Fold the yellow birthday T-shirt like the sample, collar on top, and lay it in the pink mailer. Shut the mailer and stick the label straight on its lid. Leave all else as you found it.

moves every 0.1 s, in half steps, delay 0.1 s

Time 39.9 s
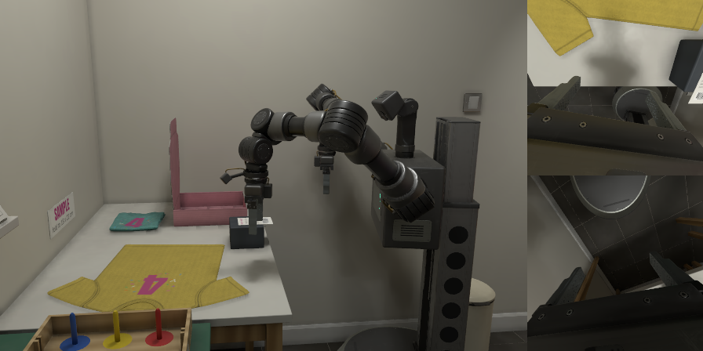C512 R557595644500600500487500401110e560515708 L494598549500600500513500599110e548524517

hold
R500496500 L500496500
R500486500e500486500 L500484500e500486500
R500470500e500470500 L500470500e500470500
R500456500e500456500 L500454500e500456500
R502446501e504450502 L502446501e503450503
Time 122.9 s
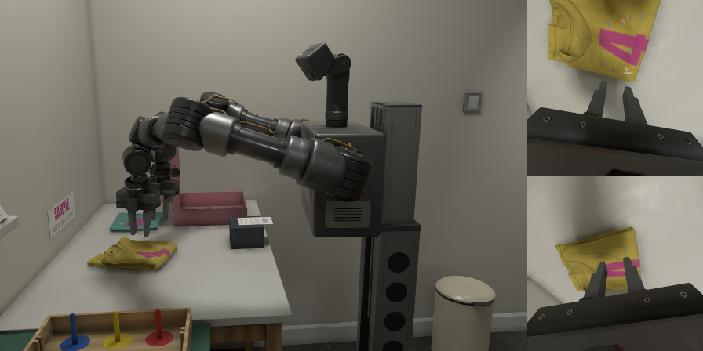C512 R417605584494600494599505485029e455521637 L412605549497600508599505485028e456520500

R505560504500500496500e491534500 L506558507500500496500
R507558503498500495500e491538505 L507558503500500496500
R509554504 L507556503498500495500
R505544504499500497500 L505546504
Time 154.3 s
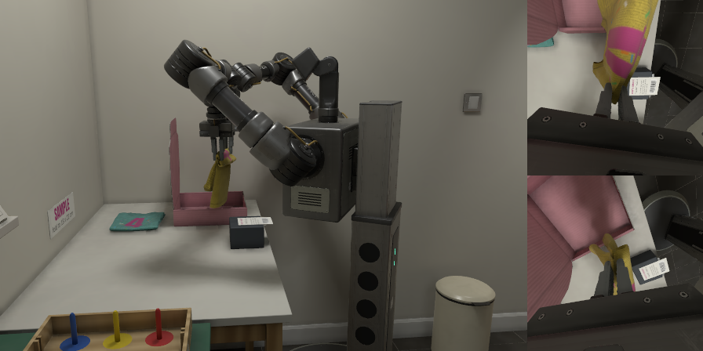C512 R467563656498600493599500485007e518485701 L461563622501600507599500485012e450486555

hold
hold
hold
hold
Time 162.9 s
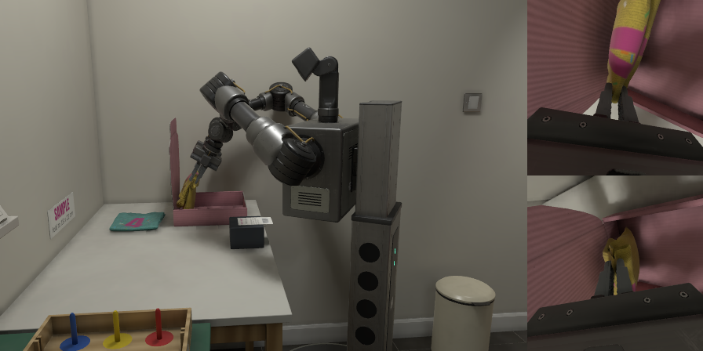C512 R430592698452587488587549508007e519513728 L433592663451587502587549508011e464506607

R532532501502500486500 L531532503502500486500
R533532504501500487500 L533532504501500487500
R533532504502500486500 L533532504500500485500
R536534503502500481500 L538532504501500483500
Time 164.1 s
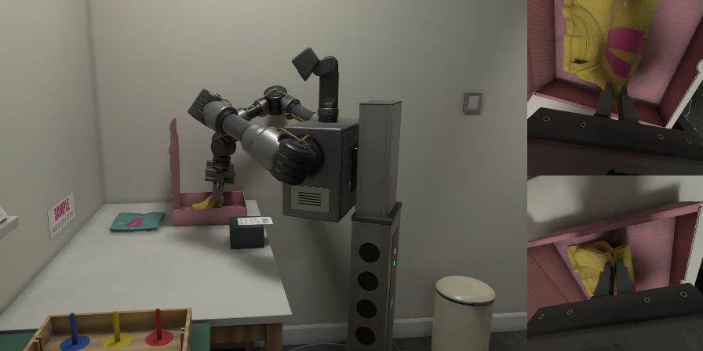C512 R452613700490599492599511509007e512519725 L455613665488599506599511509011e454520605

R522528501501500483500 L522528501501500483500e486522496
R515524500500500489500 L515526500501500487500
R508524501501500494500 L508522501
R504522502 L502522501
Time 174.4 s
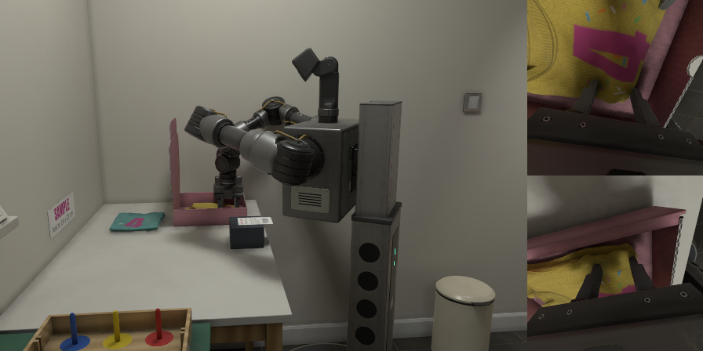C512 R463627699501599489600500510045e512528729 L465627668499599511600500509055e452531607

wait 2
R500488500 L500488500
R500476500 L500474500
R500466500 L500466500
R500462500 L501462498
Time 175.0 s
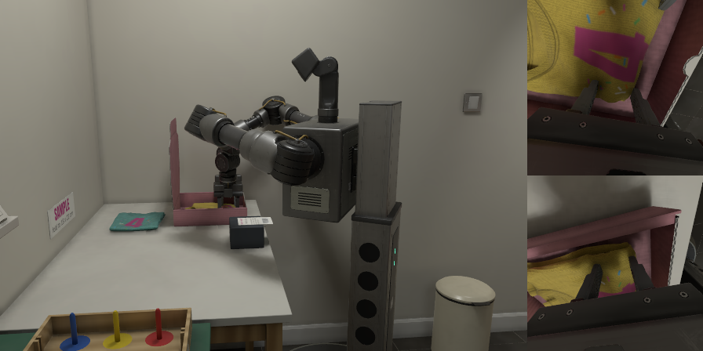C512 R463625699501599489600500510045e513527729 L465624668499599511600500509055e452529606

R497448501 L499450497497500501500
R494434504503500499500e508452488 L498436495
R494426504504500500500e507446484 L495426496497500501500
R492424503504500500500e508448482 L496422494496500498500
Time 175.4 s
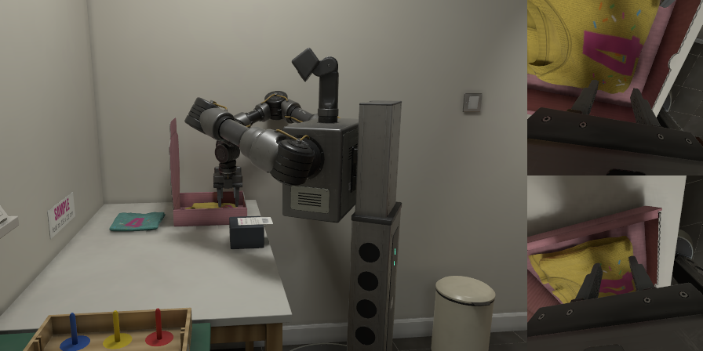C512 R462615700501599490600500510045e515521728 L465615668499600510600500509055e453523605

R492426503504500500500e510452483 L494424493496500498500
R493430506 L496430494
R497454503 L497456497
L501482498498500499500
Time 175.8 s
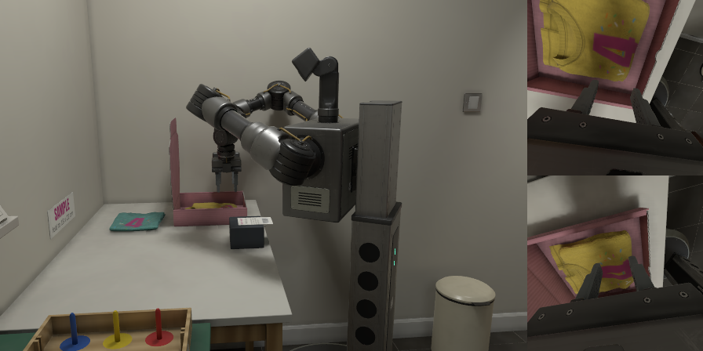C512 R461600701501600493600500510045e517510725 L464600666499600508600500509055e455513602

hold
hold
hold
R499500497 L499500497 B500500499
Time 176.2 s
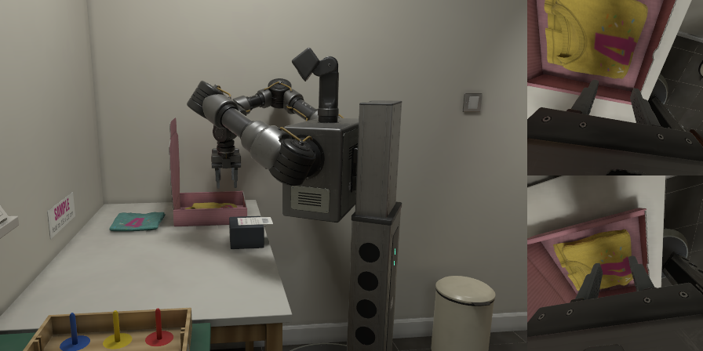C512 R461598701501600493600500509045e517509724 L464597666500600507600500509055e456512602

R495500496502498501500 L497500497500498500500 B500500497
R494500495 L494500493 B500500493
R492500494500498500500 L494500493500498500500 B500500489
R491500491500498500500 L493500490500498500500 B500500486
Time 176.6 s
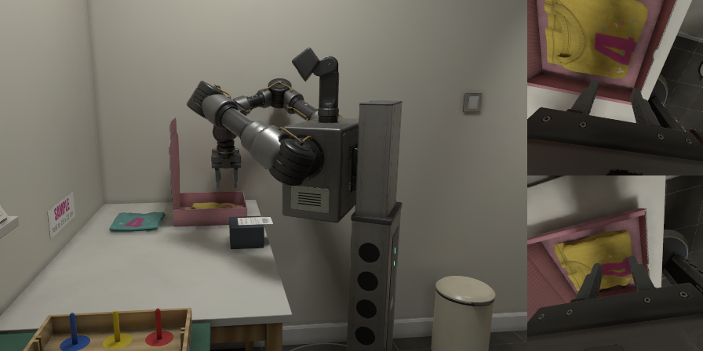C512 R461598701501600493600500510045e517509724 L464598666500600507600500509055e455512602

R487500485500496500500 L492500488500496500500e494492489 B500500484
R482500481500494500500 L487500481500494500500 B500500481
R476498476500494500500 L484500477500494500500 B500500479
R472498474500492500500 L480500476500492500500 B500500478
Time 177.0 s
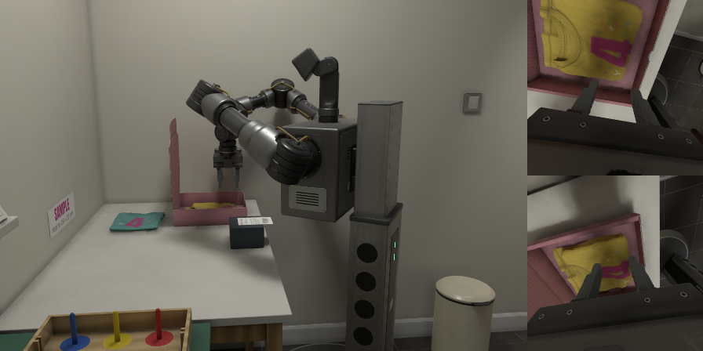C512 R464598703501600493600500507045e521509723 L466598669500600507600500507055e453510606

R469500471500492500500 L479500473500492500500 B500500478
R467502470500492500500 L476498470500492500500 B500500478
R466500467500492500500 L477500468500492500500 B500500478
R466500469500490500500 L476500470500490500500 B500500479
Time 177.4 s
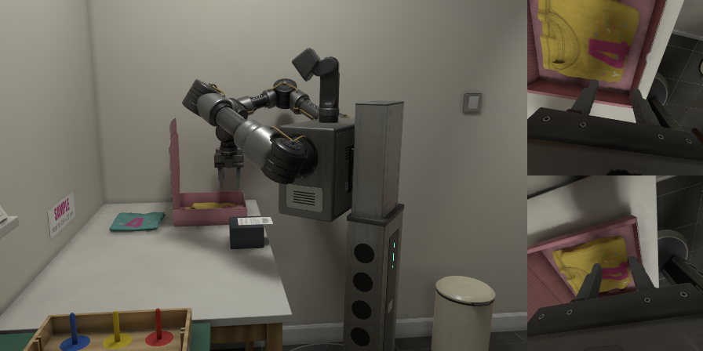C512 R464598704501600493600500506045e523510721 L467598670500600507600500506055e450510607

R467500470500490500500 L478500470500490500500 B500500481
R467500470500492500500 L477500472500492500500 B500500483
R471500472499492502500 L479500473500492500500 B500500486
R474500475499494502500 L481500474500492500500 B500500489
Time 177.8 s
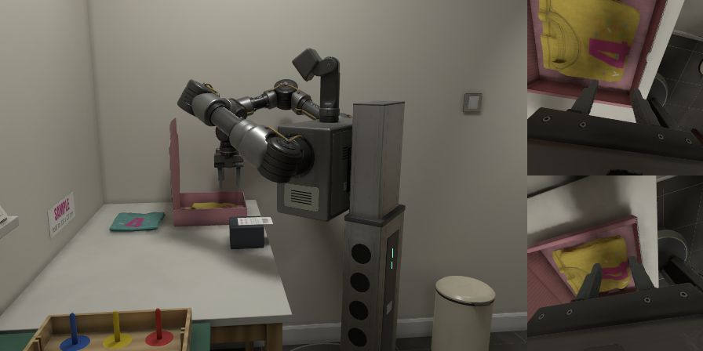C512 R464598704501600493600500507045e523510717 L466598669500600507600500507055e446510608

R477500479500494500500 L486500478 B500500492
R481498483 L488500483499496502500 B500500496
R484500486500496500500 L491500487499496502500
R487500490500496500500 L492500490500496500500
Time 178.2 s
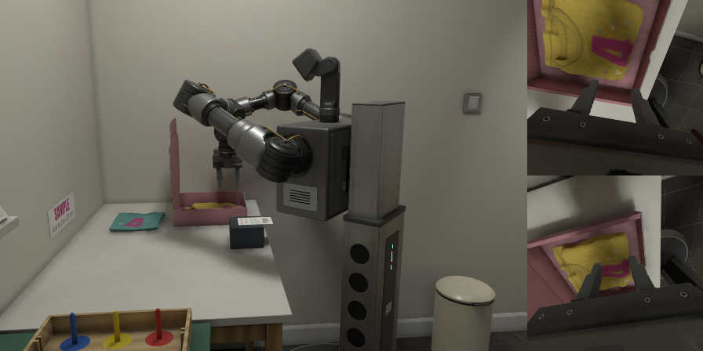C512 R462598702501600493600500508045e522511714 L465598667499600507600500508055e443510608

R493500492 L494500493
R495498496 L496500494
hold
hold
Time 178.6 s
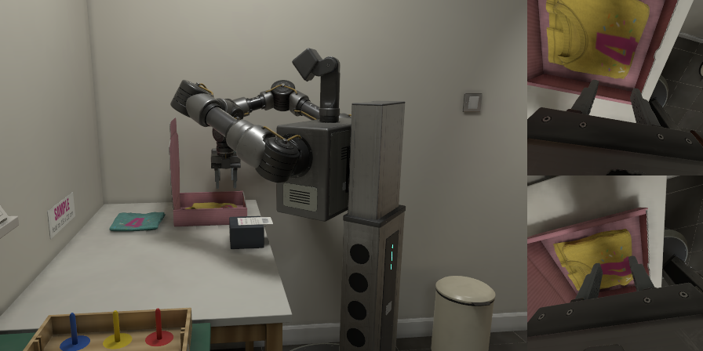C512 R460598700501600493599500510045e520511712 L464598666499600507600500510055e442511606

hold
R504498500500484500460 L496486485500514500475
R508498501502468501460 L489472471499528502500
R511496500501458503460 L485464460497534501500
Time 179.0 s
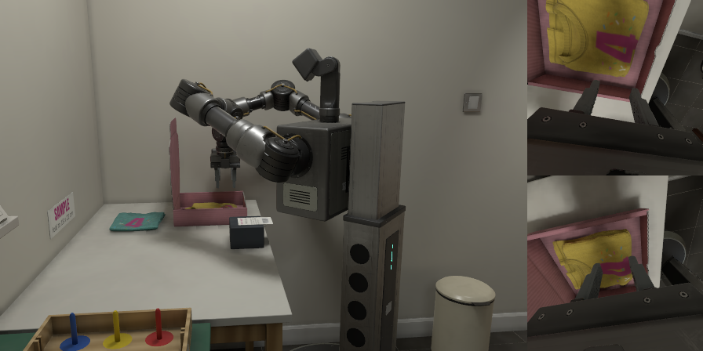C512 R461597700501600493599500517042e520511712 L463596664500600507600500504044e441510605

R509496500501456503466 L485464460497534501500
R511498500501456503500 L486464463497536501500
R510498502502458501500 L486464463497536501500
R510496502502458501500 L486464463497536501500
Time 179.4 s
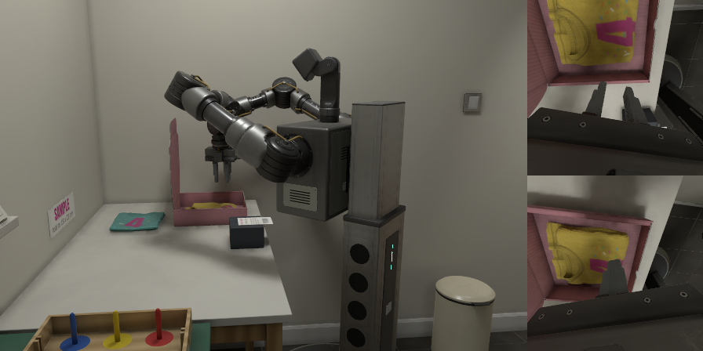C512 R463597700502600495589501545000e521508712 L460589656500600506598501480030e439504597

R509496500502458501500 L487466461497534501500
R511498500501458503500 L487464461497534501500
R510498502501458503500 L487464461497534501500e501468459
R510498502501458503500 L484464462497536501500e504466458
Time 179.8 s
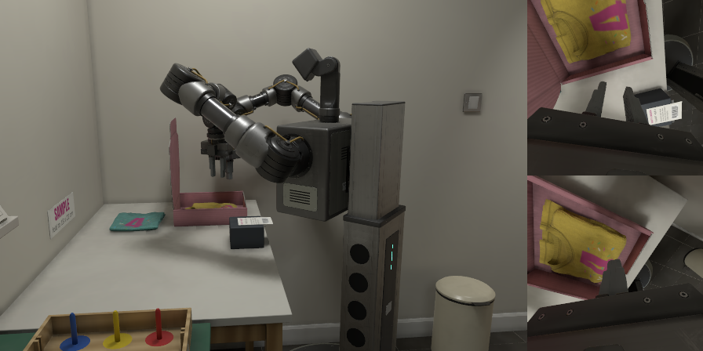C512 R464596700502600496572501569000e523506711 L457582648501600504590501457030e438499589

R510496502502458501500 L486466463497536501500
R509496500502458501500 L484466462497536501500
R509496500501458503500e509494504 L484464462499534502500
R511498500501458503500e510496507 L485464460497534501500
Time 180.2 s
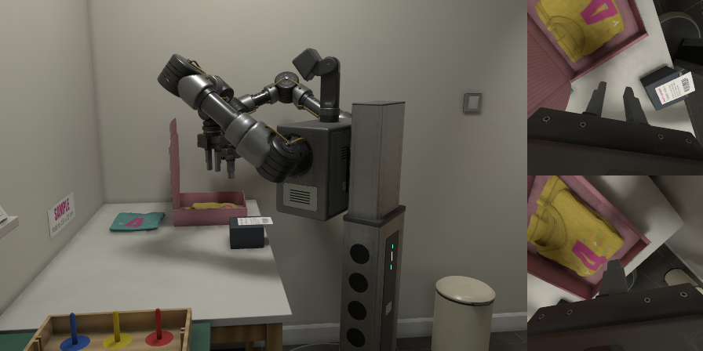C512 R466596701502600498546501589000e525503711 L454574640501600503575501434030e439492578

R510498502501458503500e509494504 L486464463497536501500
R510496502502458501500 L486464463497536501500
R509498500502458501500 L486466463497534501500
R509496500502456501500e509500509 L485466460497534501500e521466459
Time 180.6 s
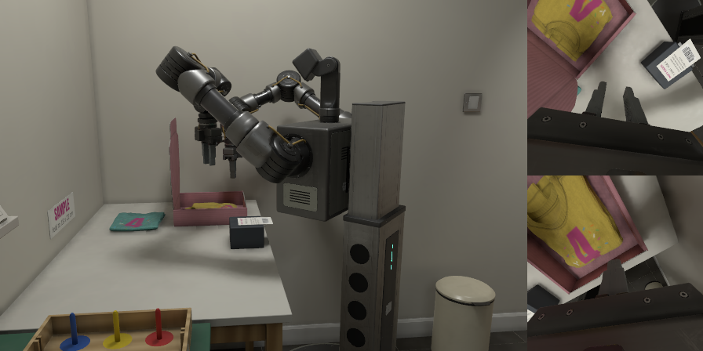C512 R468595701501600499518501598000e526501711 L451567633501600501556501417030e440487570

R509498500501458503500e509504513 L485466465498534504500e529460460
R510502502499462502500 L482470477501536507500e527466464
R509504500500464500500 L479478488506536511500e517478472
R508504497500466500500 L474484495507538514500
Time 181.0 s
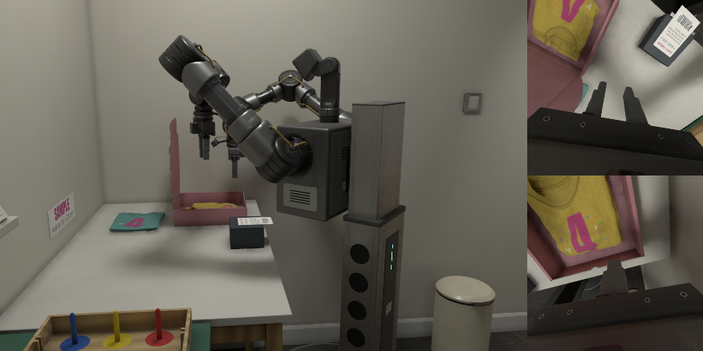C512 R470595701500600500494500600000e528501713 L448562628498600501538502407030e444482564

R506506496500466500500 L473484497509538515500
R508506497500466500500 L475482497509538515500
R508506497500466500500e502506505 L477480498509538515500
R508506497500466500500e501512512 L477482498508538517500
